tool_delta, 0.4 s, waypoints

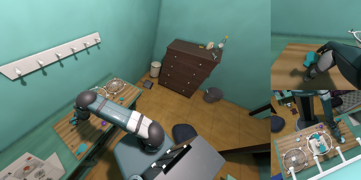R -557 827 324, -46 83 -31, -53 1 85, 67, tips 15 -9 124, 15 102 125, 6 44 74. Base. Camera 1666, 0 77 64, 100 0 0

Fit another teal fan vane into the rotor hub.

R504522524499504504501t500500500i500500500m500500500 B500500500
